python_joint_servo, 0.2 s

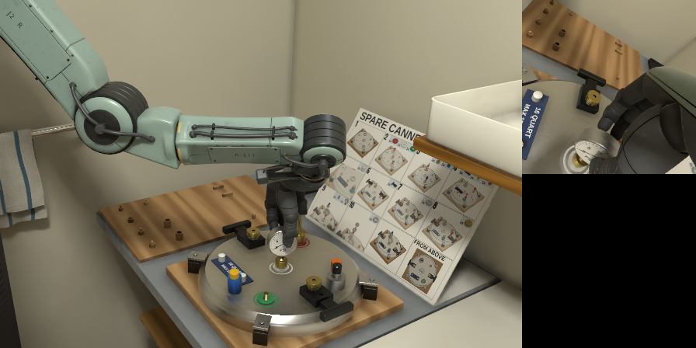R joints 88 31 63 36 -105 -105, 208 -517 138, 0 0 -100, 92 40 0, 33, tips 19 30 148, 30 81 150, 9 82 150, -13 49 80. Torso joints 800. Base. Camera -766 -605 696, 90 13 -41, 15 -99 3
arm.servo_j([1.532, 0.538, 1.092, 0.624, -1.837, -1.836])
arm.gripper.move(0.033)
arm.move_thumb(0.019, 0.030, 0.148)
arm.move_index(0.030, 0.081, 0.150)
arm.move_middle(0.009, 0.082, 0.150)
arm.move_ring(-0.013, 0.049, 0.080)
torso.move(0.800)
base.move(0.000, 0.000, 0.000)

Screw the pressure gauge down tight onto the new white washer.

arm.servo_j([1.532, 0.538, 1.089, 0.623, -1.834, -1.836])
arm.gripper.move(0.025)
arm.move_thumb(0.019, 0.033, 0.148)
arm.move_index(0.030, 0.078, 0.150)
arm.move_middle(0.008, 0.078, 0.150)
